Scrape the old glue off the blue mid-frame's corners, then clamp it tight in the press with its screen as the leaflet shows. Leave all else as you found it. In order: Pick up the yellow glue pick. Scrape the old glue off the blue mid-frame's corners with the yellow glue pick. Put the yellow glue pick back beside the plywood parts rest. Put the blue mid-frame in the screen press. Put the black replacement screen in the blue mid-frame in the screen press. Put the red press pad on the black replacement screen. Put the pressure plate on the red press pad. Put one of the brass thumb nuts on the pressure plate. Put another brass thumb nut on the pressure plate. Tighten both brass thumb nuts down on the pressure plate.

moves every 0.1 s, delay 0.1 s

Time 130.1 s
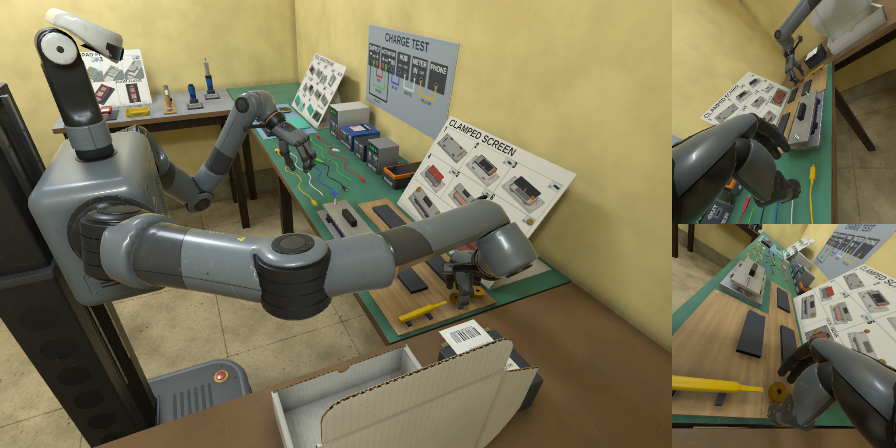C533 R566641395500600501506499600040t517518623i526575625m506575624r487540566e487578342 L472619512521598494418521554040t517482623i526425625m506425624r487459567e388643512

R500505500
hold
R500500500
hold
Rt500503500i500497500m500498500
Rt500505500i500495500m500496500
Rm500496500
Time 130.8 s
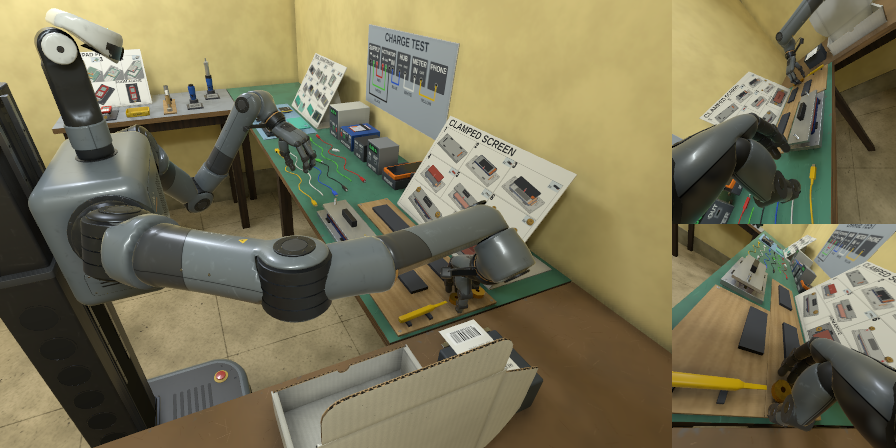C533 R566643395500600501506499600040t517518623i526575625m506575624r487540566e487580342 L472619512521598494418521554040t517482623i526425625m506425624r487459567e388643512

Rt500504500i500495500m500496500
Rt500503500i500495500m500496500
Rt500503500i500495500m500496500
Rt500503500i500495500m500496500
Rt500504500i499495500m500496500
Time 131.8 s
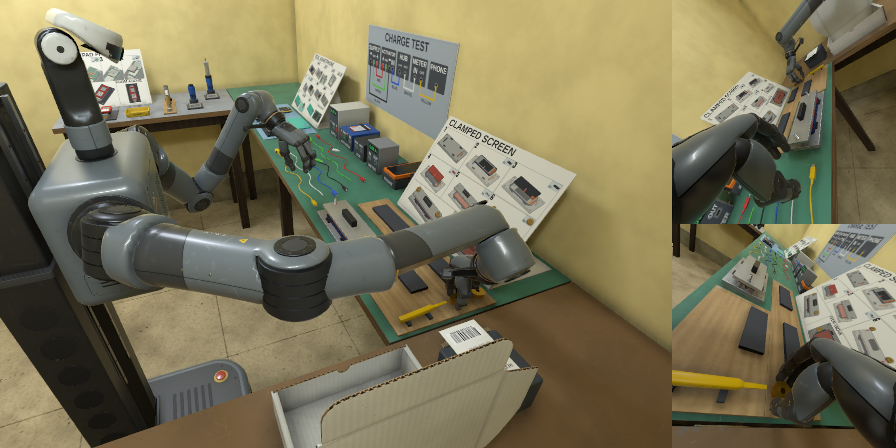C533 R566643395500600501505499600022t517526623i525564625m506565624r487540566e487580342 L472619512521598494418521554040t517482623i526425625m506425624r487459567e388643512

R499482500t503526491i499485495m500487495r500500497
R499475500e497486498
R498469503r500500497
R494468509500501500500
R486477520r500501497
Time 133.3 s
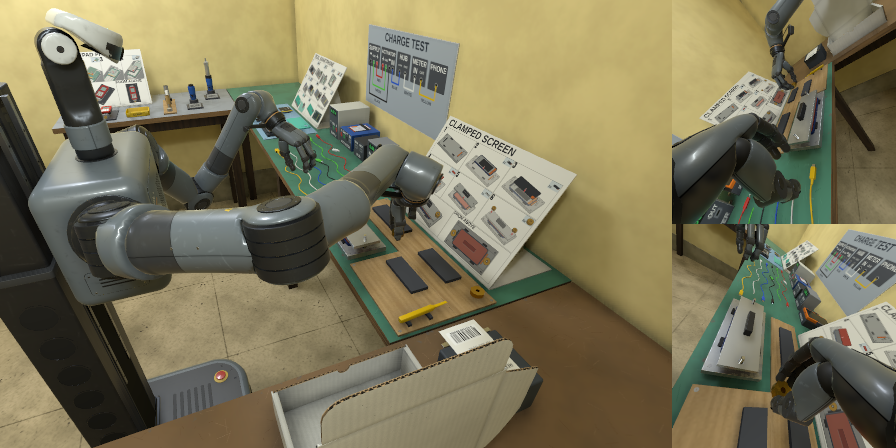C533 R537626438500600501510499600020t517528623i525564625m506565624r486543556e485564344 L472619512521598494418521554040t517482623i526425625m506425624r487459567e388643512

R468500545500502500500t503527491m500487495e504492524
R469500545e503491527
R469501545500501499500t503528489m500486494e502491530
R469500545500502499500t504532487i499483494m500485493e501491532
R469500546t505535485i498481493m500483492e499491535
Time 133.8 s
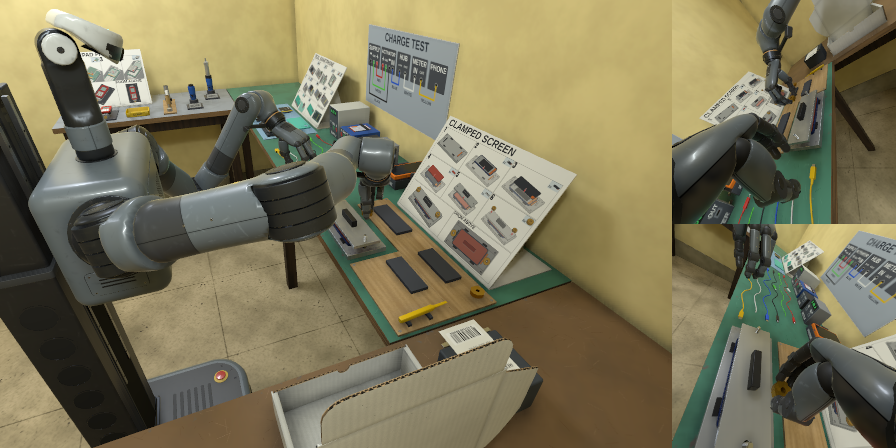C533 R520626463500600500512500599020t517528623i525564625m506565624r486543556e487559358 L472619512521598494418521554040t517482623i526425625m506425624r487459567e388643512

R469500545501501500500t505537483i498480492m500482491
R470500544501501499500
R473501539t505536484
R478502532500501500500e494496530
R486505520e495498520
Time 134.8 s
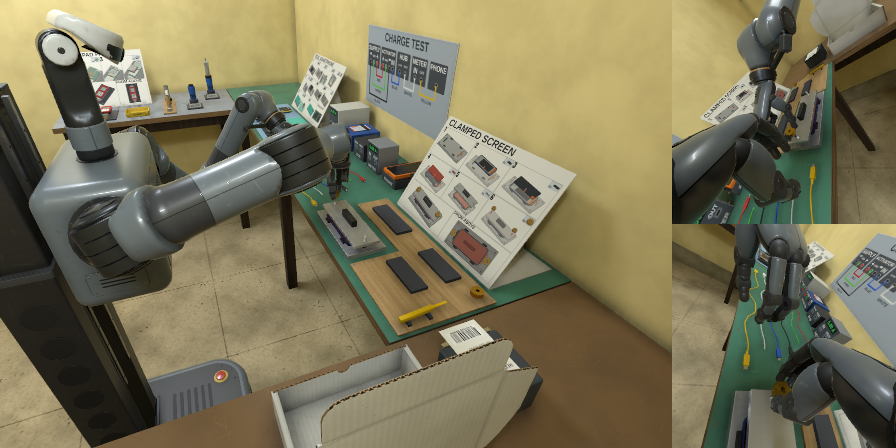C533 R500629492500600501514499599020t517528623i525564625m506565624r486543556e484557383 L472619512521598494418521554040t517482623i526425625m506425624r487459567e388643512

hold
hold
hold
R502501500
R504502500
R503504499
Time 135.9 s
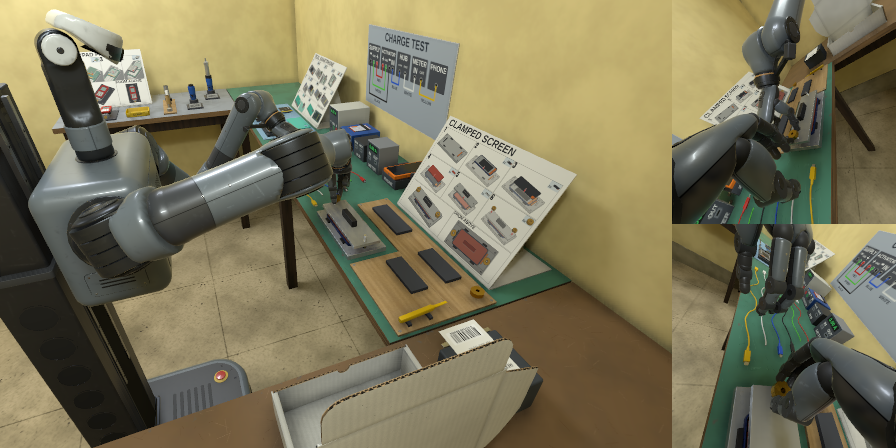C533 R501633492500600501514499599020t517528623i525563625m506564624r486543556e485559384 L472619512521598494418521554040t517482623i526425625m506425624r487459567e388643512

Rt503528490m500488495
Rt503529489
Rt502524492i499488496m500490496
R500500501500501499500t501508498i500496499m500496499
Rt500499500i500501500m500501500
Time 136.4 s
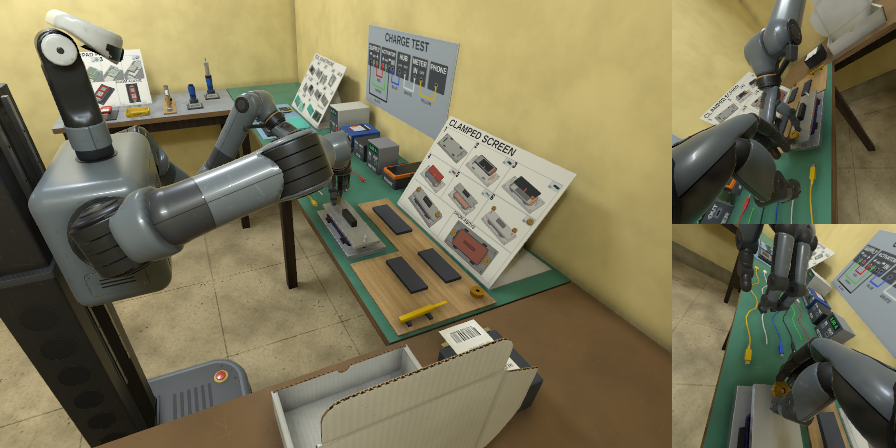C533 R501634492500600501514499599020t517527623i525563625m506564624r486543556e485559383 L472619512521598494418521554040t517482623i526425625m506425624r487459567e388643512

R501500501500500500500t500499500
R501500500500499500500t500499500i500502500m500502500
Rt500499500i500503500m500503500
R500499500500500500500t500496500i501507500m500506500r500499502
R500491499t500492500i501510500m500508500r500499505
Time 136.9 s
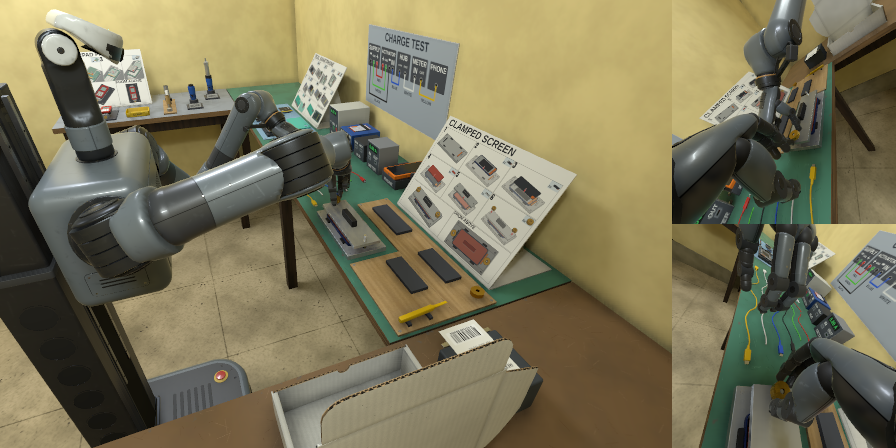C533 R501634492501600501514499599027t517524624i525567625m506567624r486543556e485559384 L472619512521598494418521554040t517482623i526425625m506425624r487459567e388643512

R501483498t500494500i501507500r500497506
R507480491500502500500t500497500r500498506
R514482483500504500500m500502500r500499505e499488484
R524489472500506500500t500501500r500500504
R531496464500508500500
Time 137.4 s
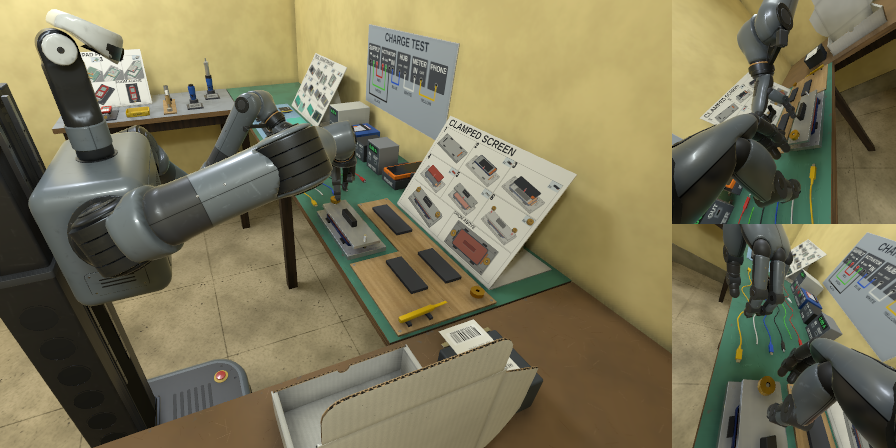C533 R505625487501600502518498598041t517518624i526575625m506575624r487540565e484555379 L472619512521597494418521554040t517482623i526425625m506425624r487459567e388643512

R534500460500509500500
R534500460499509500500e500497471
R534500460499509500500e498497473
R534499461500509500500e498499473
R534499460500509500500e498501474
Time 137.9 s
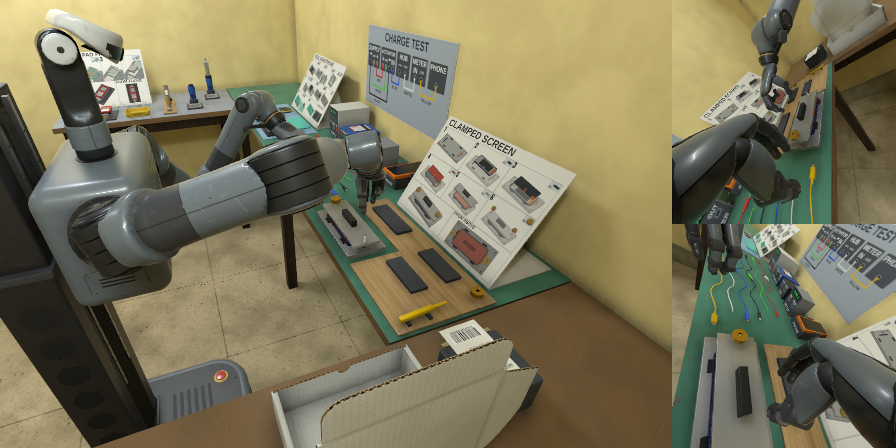C533 R524625466501600501534499594040t517518624i526575625m506575624r487540566e485554363 L472619512521597494418521554040t517482623i526425625m506425624r487459567e388643512

R534499460500509500500e497501476
R534500460500509500500e497503478
R534500460500509500500e497504480
R534499460500509500500e497504482
R534499461499509500500e497504484
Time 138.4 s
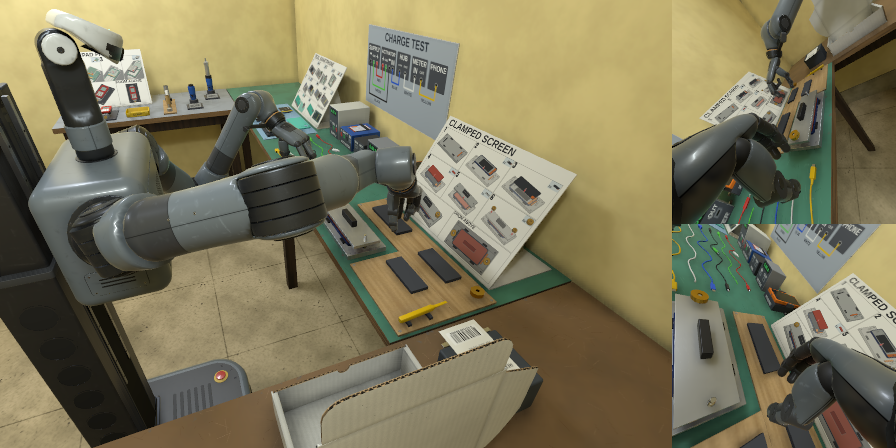C533 R542625444501600502550498587040t517518624i526575625m506575624r487540566e484555350 L472619512521597494418521554040t517482623i526425625m506425624r487459567e388643512

R534499461499509500500e497504486
R534500461500509500500e498505488
R534500460500509500500e499506490
R534499460500508500500e499506492
R534499461500508500500e499506494
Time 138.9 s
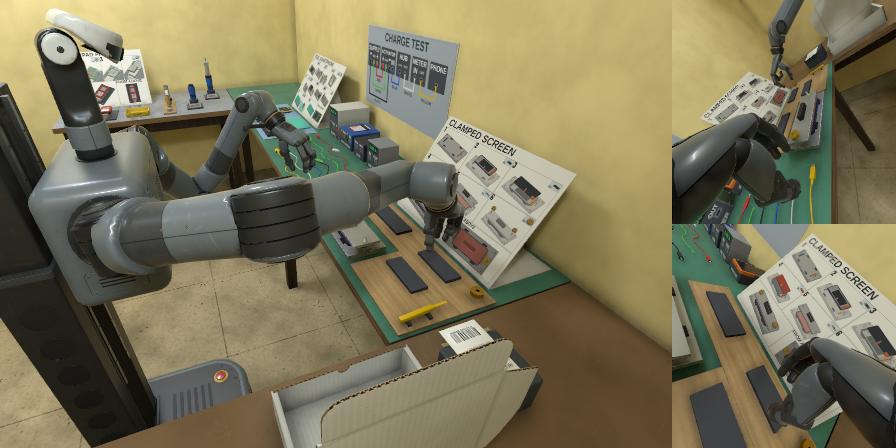C533 R561625422501600501564499577040t517518624i526575625m506575624r487540566e483558343 L472619512521597494418521554040t517482623i526425625m506425624r487459567e388643512

R533500462500509500500e501507497
R530502465500509500500e502508498
R526505470500507499500e503508500
R519512479500505499500
R511518488
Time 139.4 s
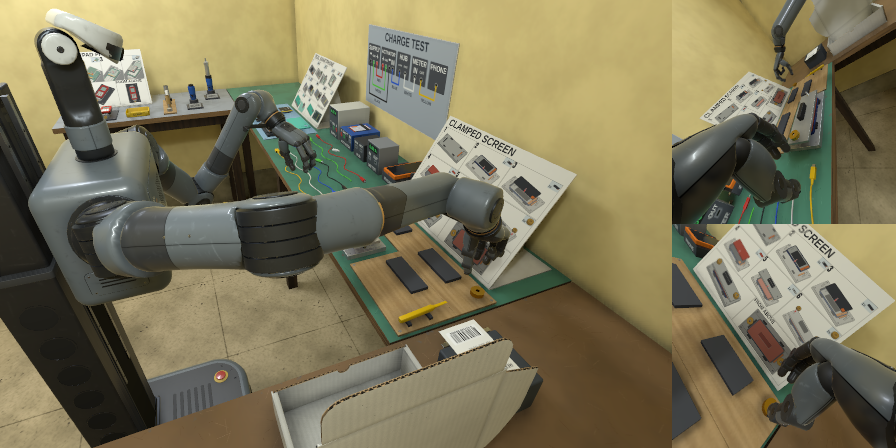C533 R576627403501600501574498567040t517518624i526575625m506575624r487540566e483562341 L472619512521597494418521554040t517482623i526425625m506425624r487459567e388643512

R505518495500501500500
R501515498
R500509500
hold
hold
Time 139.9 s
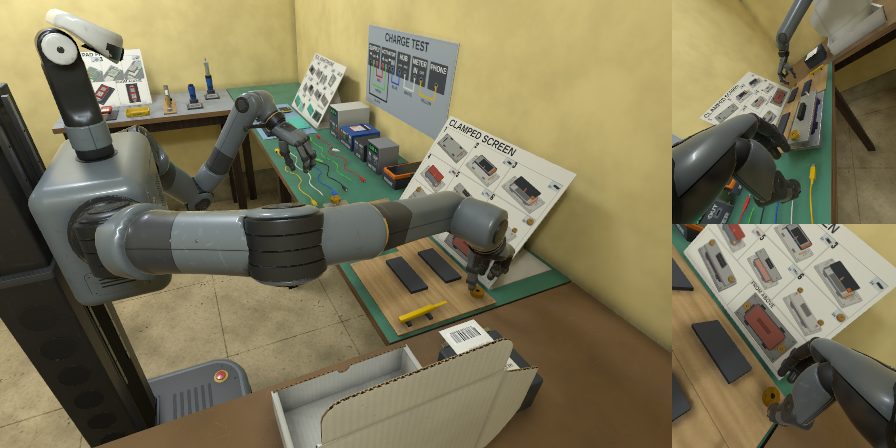C533 R578634401501600501575498566040t517518624i526575625m506575624r487540566e485566342 L472619512521598494418521554040t517482623i526425625m506425624r487459567e388643512

hold
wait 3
R500508499
R501515499
R501517500
R501514500
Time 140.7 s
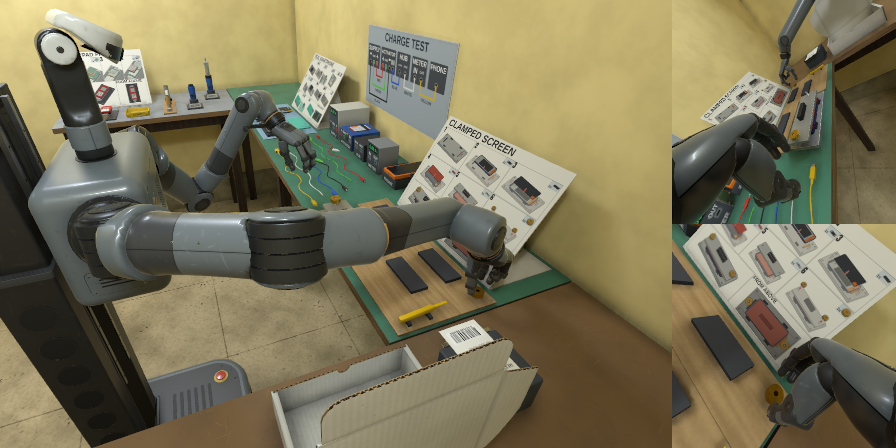C533 R579638401501600501575498566040t517518624i526575625m506575624r487540566e485568342 L472619512521598494418521554040t517482623i526425625m506425624r487459567e388643512

R500511500
R500509500
hold
R500502499
hold
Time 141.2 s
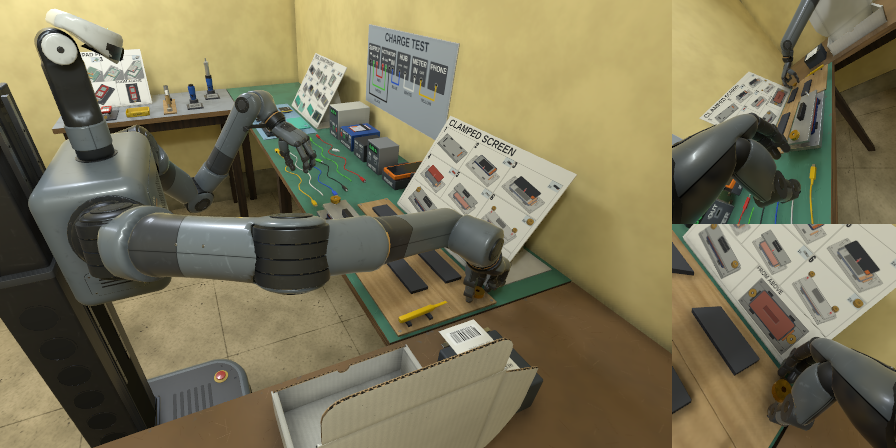C533 R579643401501600501575498566040t517518624i526575625m506575624r487540566e486570343 L472619512521598494418521554040t517482623i526425625m506425624r487459567e388643512

hold
R500499500t500503500i500497500m500498500
Rt500505500i500495500m500496500
Rt500505500m500496500
R500500500500499500500t500505500i500495500m500496500
R500500500500500500500t500504500i500495500m500496500
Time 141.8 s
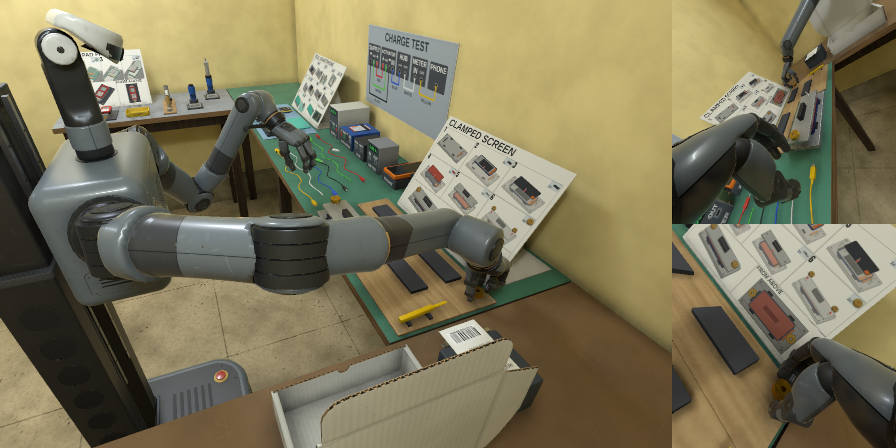C533 R579643401501600501575498566032t517523624i526570625m506572624r487540566e486570343 L472619512521598494418521554040t517482623i526425625m506425624r487459567e388643512

Rt500504500i500495500m500496500
Rt500504500i500495500m500496500
R500500500500499500500t499500500i500499500m500496501
Rt500499500m500496501
R500499500500500500500m500495500
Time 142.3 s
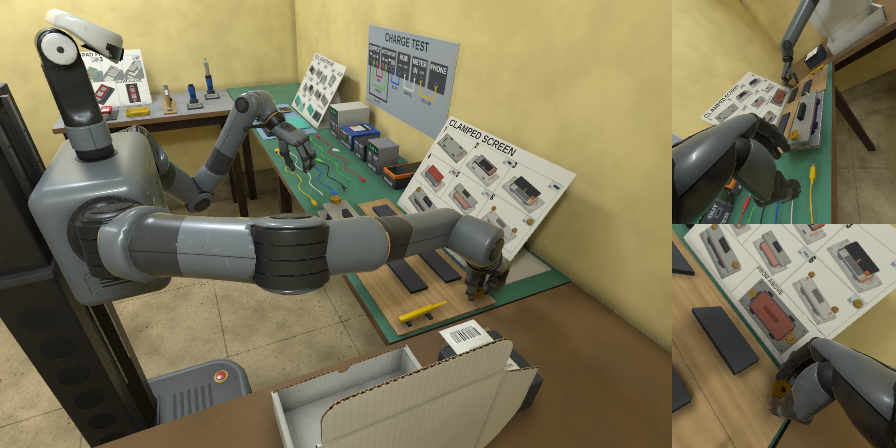C533 R579643401501600501575498567025t517525624i525566625m506566625r487540566e486570343 L472619512521597494418521554040t517482623i526425625m506425624r487459567e388643512

R499495500t501510498i500494499m500497498e499493501
R499490500t502526492i499487496m500492495r500500498
R500481500t502528491i499487496m500491495r500500497
R499474500t503527490i499486495m500489495
R497468501500497500500t504528490i499485495m500488495r500500497
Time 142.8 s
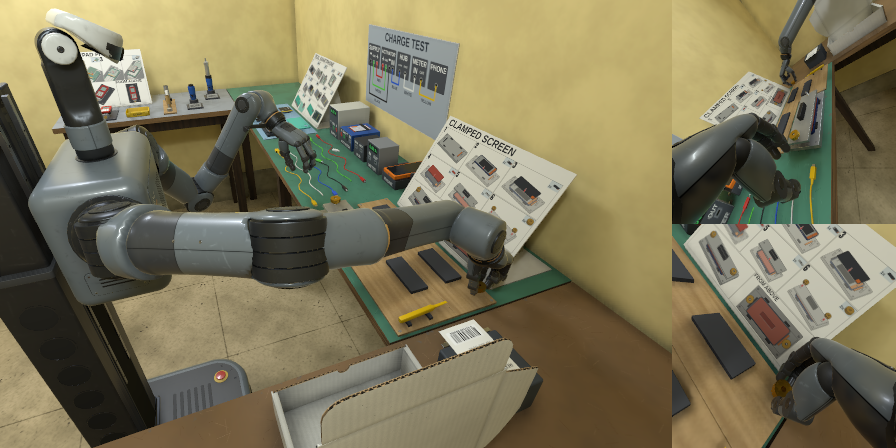C533 R579637401501600501575498566020t516528623i525565625m506564624r487540564e485568343 L472619512521598494418521554040t517482623i526425625m506425624r487459567e388643512

R493467505500492500500i499484495r500500497
R485476511500482501500t504530488i499483494m500486494
R477487517500472501500t505532487i499482494r500500497
R472495520500465500500t506536485i498480493m500484493e503506504
R469498522500461500500t506537483i498479492m500483492r500501497
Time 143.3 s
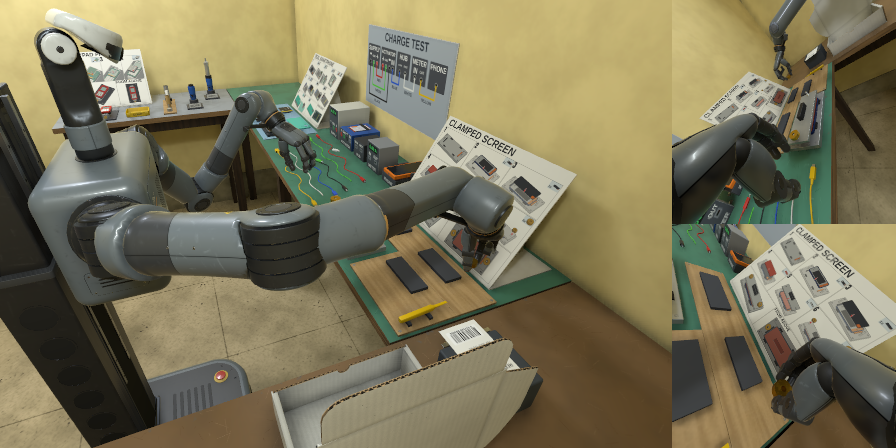C533 R571625406501600501551499586020t516529623i525565625m506564624r487540560e484566341 L472619512521598494418521554040t517482623i526425625m506425624r487459567e388643512

R468499524500460501500
R468500523500460501500r500501498
R468501523501460501500r500501499
R468501523501460501500e507508527
R468500523500460500500e507504531
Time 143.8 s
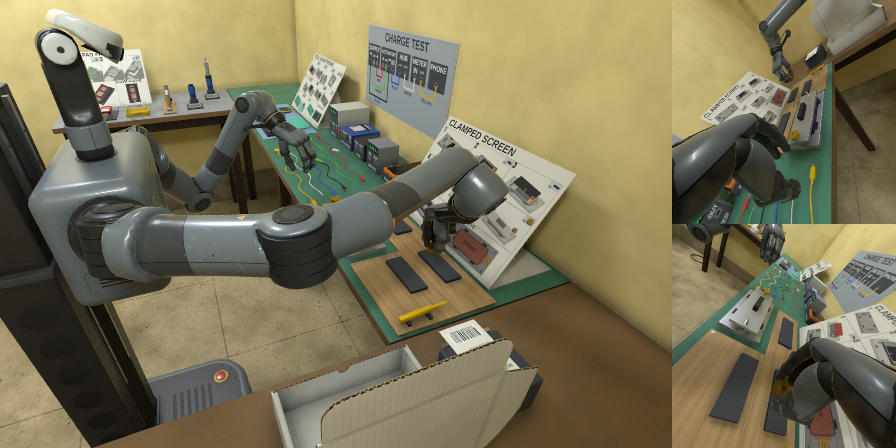C533 R556625417501600501488499599019t516529623i525565625m506564624r487541557e488571348 L472619512521598494418521554040t517482623i526425625m506425624r487459567e388643512

R468499523500460500500r500501499e506503534
R468500524500461501500
R468501523499461501500
R468501523499460500500
R468500523499460500500e498501538
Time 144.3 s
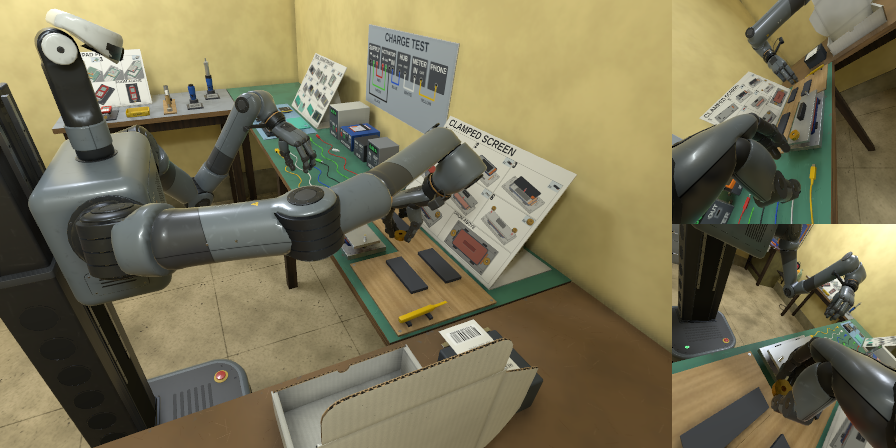C533 R538625431500600501420500560019t516529623i525565625m506564624r486543556e490574365 L472619512521598494418521554040t517482623i526425625m506425624r487459567e388643512

R468500523499461500500e496499536
R468500523499462501500e494499535
R472501520499466501500
R478502516499472500500
R485506510500482500500
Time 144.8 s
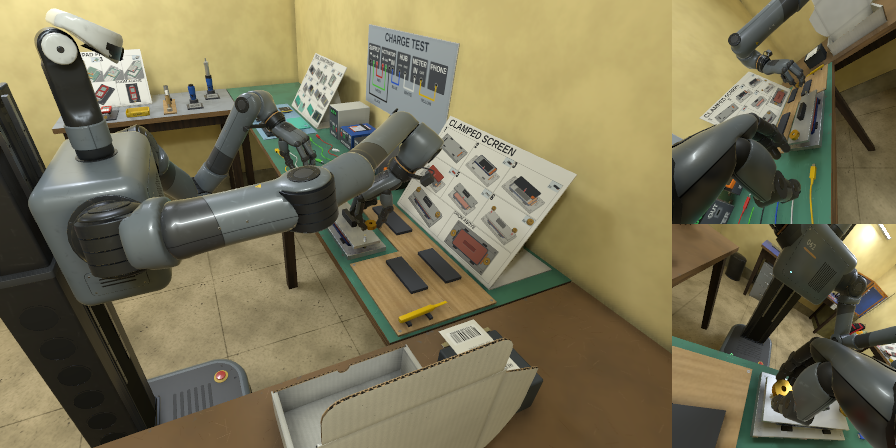C533 R522626443500600500400500496019t516529623i525565625m506564624r486543556e488574383 L472619512521598494418521554040t517482623i526425625m506425624r487459567e388643512

R493509505500491500500
R498507501
hold
hold
hold
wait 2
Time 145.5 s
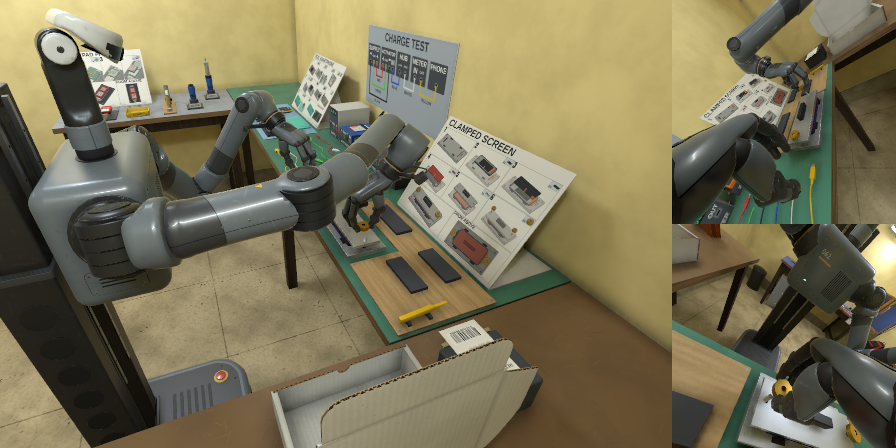C533 R519628445500600500401500484019t516529623i525565625m506564624r486543556e487576387 L472619512521598494418521554040t517482623i526425625m506425624r487459567e388643512

hold
R502503499 L502501496500494501500e491497507
R504507498 L505502492499486503500e485495510
R503508498 L508504488499480504500e490497506
R502507499 L510505485499475504500
R501507499 L512505483498472505500
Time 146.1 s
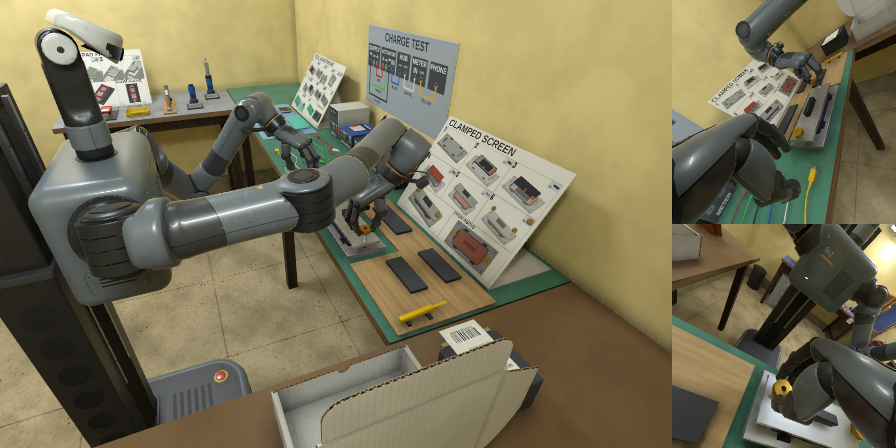C533 R520631444500600500401500484019t516529623i525565625m506564624r486543556e487577387 L475620508517598497408517534040t517482623i526425625m506425624r487459567e384642515

R500507499 L512504482498471505500
R500508500 L512505483498471505500
R500509500 L512506483498471505500
R500506500 L512505483499471506500
Ri498478491 L512505484499471506500
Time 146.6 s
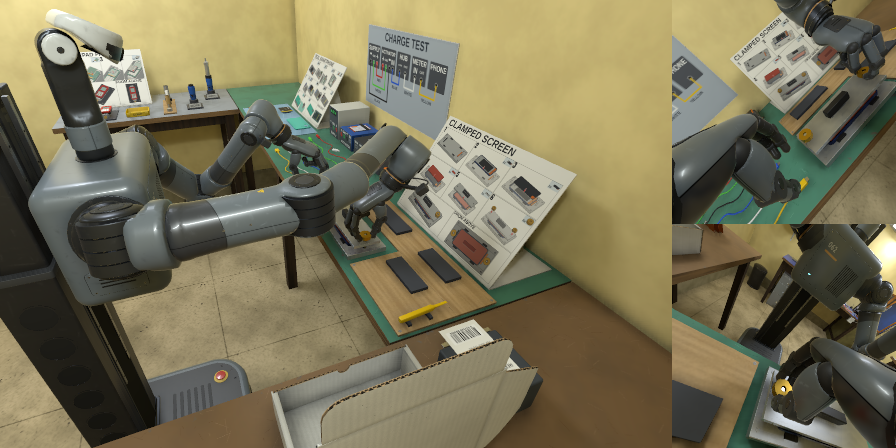C533 R520635444500600500401500484019t516529623i525565625m506564624r486543556e487579387 L481623499508600500402508480040t517482623i526425625m506425624r487459567e391641514

L513505485498471505500
L514504485498471504500e530482503
L514503487499471503500e522451534
L514504493500471502500e518425549
L514505499499470502500e520419538
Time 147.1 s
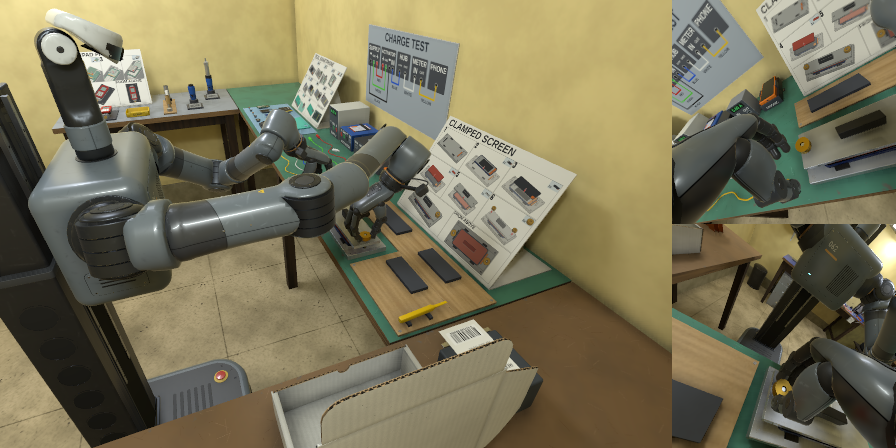C533 R520635444500600500401500484019t516529623i525565624m506564624r486543556e487579388 L488625492500600501426500432040t517482623i526425625m506425624r487459567e406629518

L515504500498470501500e523426520
L515502500499470500500e525434506
L515502500499470499500e527443495
L515502500500472499500e525454489
L513502500500475500500e522465486
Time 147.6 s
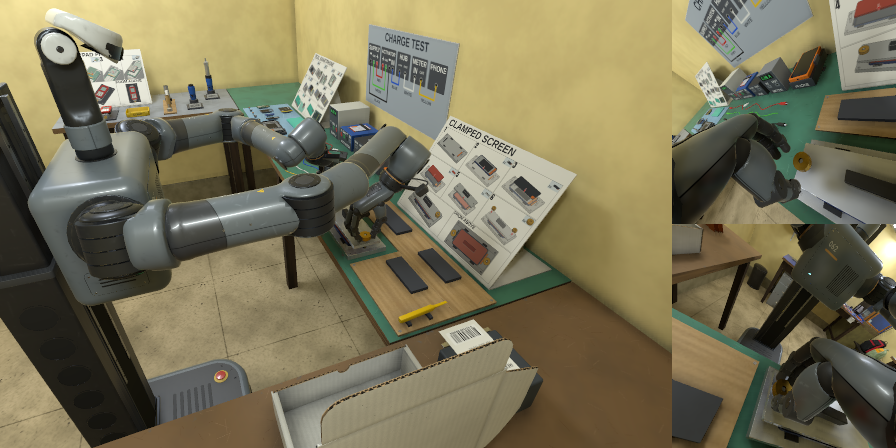C533 R520635444500600500401500484019t516529623i525565624m506564624r486543556e487579388 L496628492499600500473499404040t517482623i526425625m506425624r487459567e419592527

L510501500500481500500e516475488
L507501500500487500500e511483490
Rt507536483e500499500 L504500499500493500500
hold
L500500500
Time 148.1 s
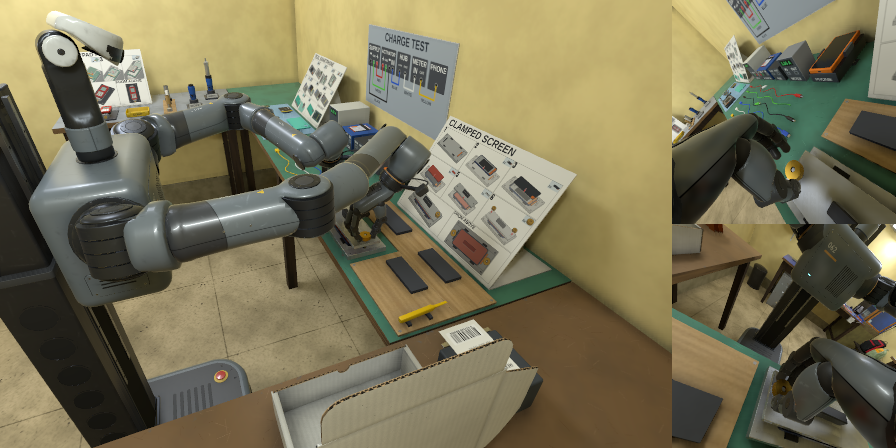C533 R520635444500600500401500483019t517529623i525565624m506564624r486543556e487580388 L500628491499600500500500400040t517482623i526425625m506425624r487459567e427579521

hold
hold
hold
hold
L500506499500500499500
L500512499500501498500e498495501
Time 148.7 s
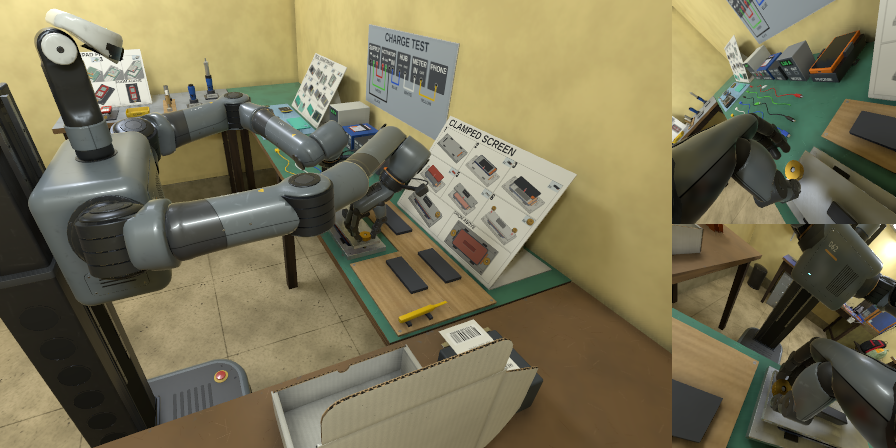C533 R520635444500600500401500483019t517529623i525565624m506564624r486543556e487579388 L499629492499600500499500400040t517482623i526425625m506425624r487459567e427579521

L500514499e499491500
L500510499e500496500
L500507499e501498499
L500503500e500499500
hold
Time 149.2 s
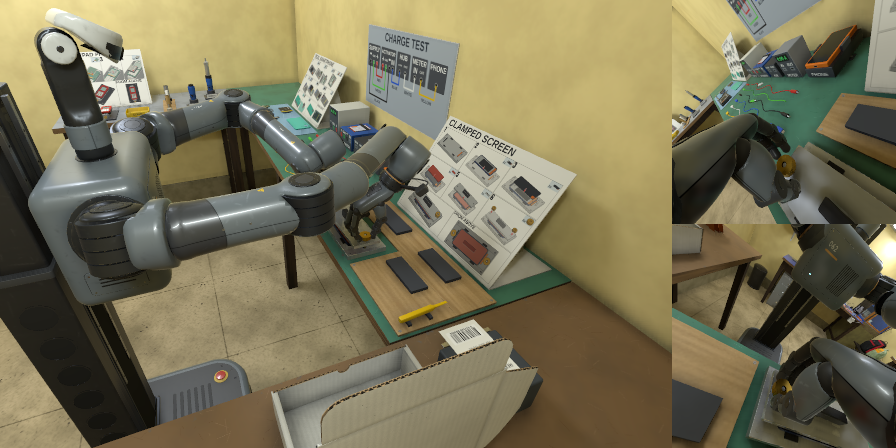C533 R520635444500600500401500483019t517529623i525565624m506564624r486543556e487579388 L499635491500600500498500400040t517482623i526425625m506425624r487459567e427577522

Rt505536484
Lt500498500i500503500m500502500
Lt500495500i500505500m500505500
R500500500501501500500 Le500492499
R500500500501500500500 Li500505500m500505500
L500499499500499500500t500497500i500505500m500505500e501491498
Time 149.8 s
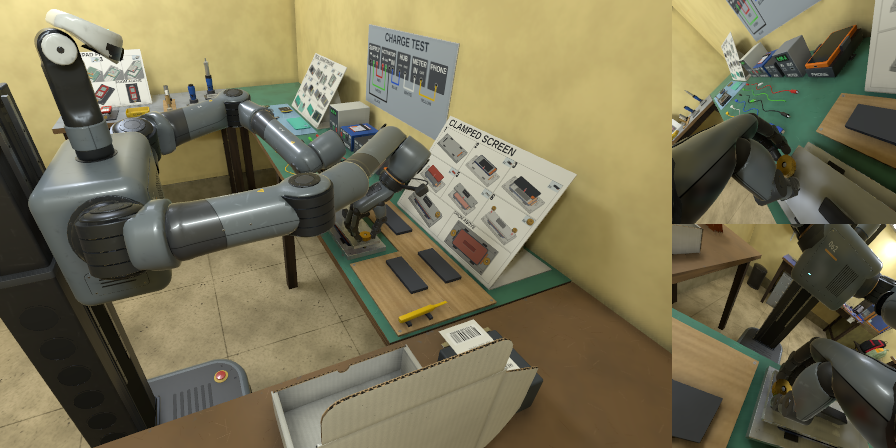C533 R520635444500600500401500484019t517529623i525565624m506564624r486543556e487579387 L499634491500600500498500400033t517478623i526429625m506429624r487459567e427576521

Lt500497500i500505500m500505500e501492498
L500500500500501500500t500497500i500499500m500500501e499490499
L500500499t500496500i500499500m500499500e499491499
R500500500500504500500 L500500499500504500500e498492500
R500500499500523500500 L500500500500522500500t500496500e486494511
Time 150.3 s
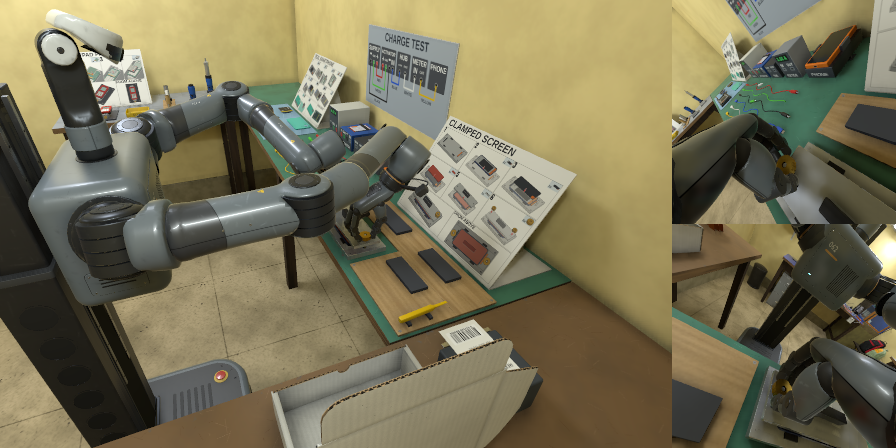C533 R520635444500600500401500483019t517529623i525565624m506564624r486543556e487579387 L499634491500600500498500400026t517475623i525431625m506432625r487459567e427572521

R500500499500543500500 L500500500500543500500t500497501
R499500499500553500500e508492445 L499499499500553500500t499500500i500502500m500502500
R499501499500556500500 L499500499500555499500t501487496i499508498m500508497r500500499
R499501499500556500500 L499500500500556499500t502473489i499515495m500515494r500500497
R499501499500556500500e492482444 L499500501500556499500t504463483i499518494m500519492
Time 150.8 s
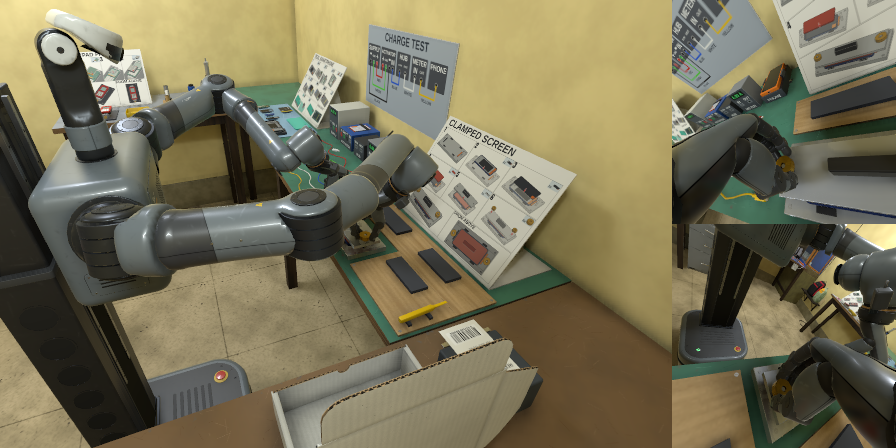C533 R520635444500600500416500554019t517529623i525565624m506564624r486543556e490576366 L499634491500600500432500427022t517471624i525433625m506432625r487459566e413569530

R499502499500554500500 L499499501500554499500t504465483r500500497
R499502499500552499500 L500499502500551499500t504465483i499516494m500519492r500500497
R500503499500545499500e487471477 L501499502500544499500r500500497
R500503499500537500500e488467491 L501499503499536500500r500500497
R501503499500533500500 L502499503499531500500
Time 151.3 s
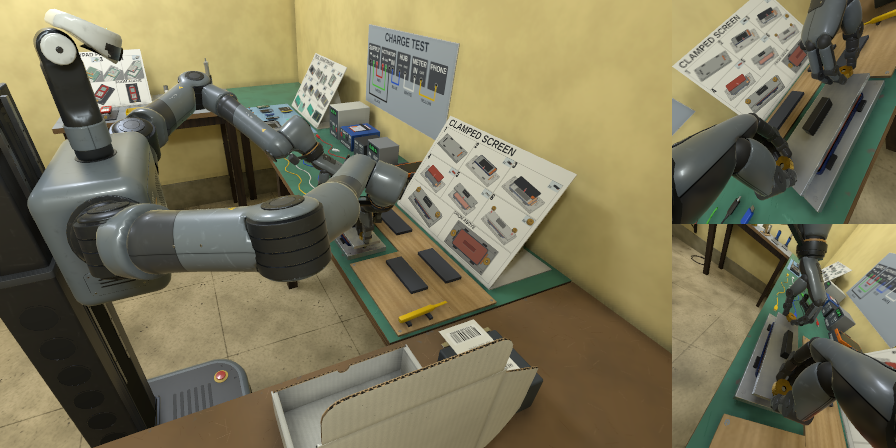C533 R520635444501600500495500600019t517529623i525565624m506564624r486543556e485564344 L498635490500600500401500513018t518469623i525436624m506433624r487459562e396568537

R502503499499532499500 L502499502500530499500i499516495r500499497
R502503498499531499500e492477505 L503499502500530499500
R502503498500531499500 L503499502500530500500
R502503499500531499500 L503499501500530500500r500499498
R502502499500536499500 L504499501500535500500
